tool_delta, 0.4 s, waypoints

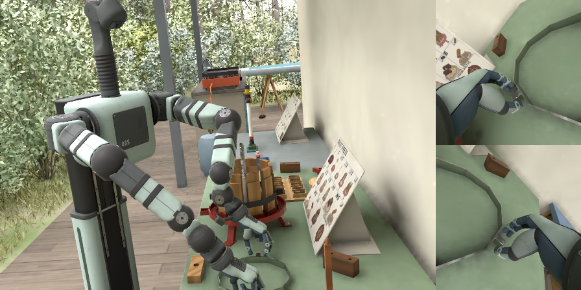R 12 656 1022, 2 99 10, 98 0 -20, 32, tips 13 17 104, 20 61 106, 5 61 105, -8 34 55. L 57 656 1249, -2 100 -10, -98 0 19, 31, tips 13 -18 105, 20 -62 105, 6 -62 105, -9 -34 56. Base. Camera 686, -2 24 97, 99 10 0

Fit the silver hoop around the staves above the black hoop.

R499500515499501500485t500507500i500491500m500492500r500499500 L498500516500501500484t500491500i500508500m500508500r500500500 B500500500
